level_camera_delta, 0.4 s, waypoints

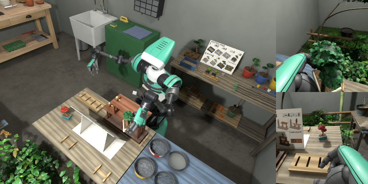R -314 1069 1323, 45 76 -46, -73 2 -68, 15, tips 15 26 124, 15 68 125, 6 44 74, -10 41 66, -21 39 59. L 16 868 614, -57 82 1, 2 0 100, 67, tips 15 -6 124, 23 -89 125, 6 -87 125, -10 -41 59, -20 -38 54. Base. Camera 2112, 6 69 72, 100 -9 0

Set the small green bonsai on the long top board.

R499500503500501502501t500500500i500500500m500500500r500500500l500500499 L499497503499501500485t502475498i499512500m500512498r500501500l501500500 B490447537
